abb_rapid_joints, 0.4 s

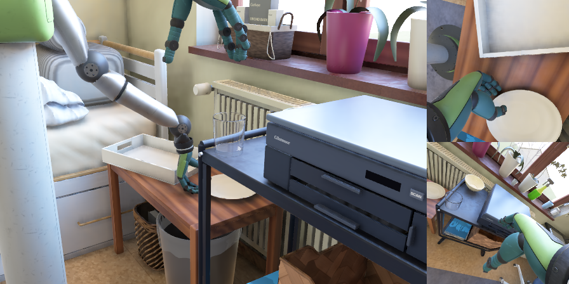R joints 33 115 -48 139 70 -35 42, 360 -381 1037, 0 0 -100, 99 12 0, 96, tips 15 -12 123, 21 106 124, 4 106 125, -13 107 122, -28 104 102. L joints 23 1 -7 33 10 -45 163, 536 208 512, 70 -23 -67, 65 -20 74, 35, tips 15 -21 125, 21 -73 126, 4 -68 125, -12 -74 122, -28 -76 109. Camera 165 -1038 1130, 29 89 -34, 95 -31 1
T_ROB_R: MoveAbsJ [33.1,114.7,-47.5,138.7,69.7,-35.4,41.6], vmax, fine, tool0;
T_ROB_R: g_MoveTo 96.0;
T_ROB_R: Set_thumb [15.0,-12.1,123.1];
T_ROB_R: Set_index [21.1,105.7,124.2];
T_ROB_R: Set_middle [4.0,106.3,125.3];
T_ROB_R: Set_ring [-12.5,106.7,121.6];
T_ROB_R: Set_little [-28.1,104.4,102.2];
T_ROB_L: MoveAbsJ [22.6,1.5,-7.1,33.0,9.5,-45.4,162.5], vmax, fine, tool0;
T_ROB_L: g_MoveTo 34.8;
T_ROB_L: Set_thumb [14.7,-20.8,124.7];
T_ROB_L: Set_index [21.2,-72.9,125.7];
T_ROB_L: Set_middle [4.2,-68.4,124.5];
T_ROB_L: Set_ring [-12.4,-74.2,122.2];
T_ROB_L: Set_little [-27.5,-76.4,109.4];

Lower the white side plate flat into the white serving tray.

T_ROB_R: MoveAbsJ [33.0,114.5,-47.3,138.7,69.7,-35.7,41.6], vmax, fine, tool0;
T_ROB_R: Set_thumb [14.9,-12.0,123.1];
T_ROB_L: MoveAbsJ [23.4,1.2,-7.1,31.5,9.2,-44.0,162.6], vmax, fine, tool0;
T_ROB_L: g_MoveTo 57.7;
T_ROB_L: Set_thumb [14.8,-16.1,124.7];
T_ROB_L: Set_index [21.2,-79.4,125.7];
T_ROB_L: Set_middle [5.3,-97.1,124.8];
T_ROB_L: Set_ring [-12.3,-78.0,122.1];
T_ROB_L: Set_little [-27.5,-80.9,109.4];
